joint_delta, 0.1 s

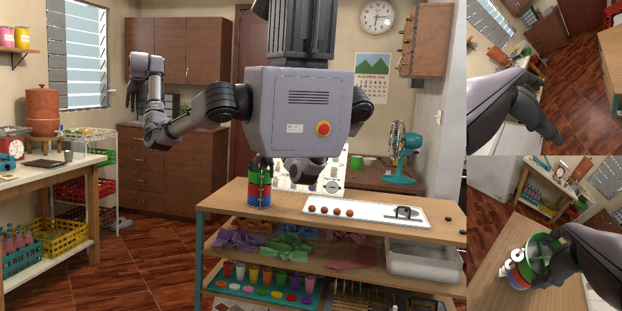R joints 33 -10 88 14 -92 -34, 607 -129 937, -2 1 -100, 74 67 -1, 90, tips 12 5 126, 25 94 126, 5 126 121, -11 40 66, -27 38 60. L joints 57 26 95 27 -115 3, 592 425 1214, 0 0 -100, -100 0 0, 96, tips 15 12 123, 26 -105 124, 5 -106 125, -16 -106 122, -40 -102 103. Torso joints 789. Base. Camera -1178 521 1357, 95 -27 -18, -26 -96 4

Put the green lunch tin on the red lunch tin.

R494502494502513495486t500517500i500500500m500486505r500500500l500500500
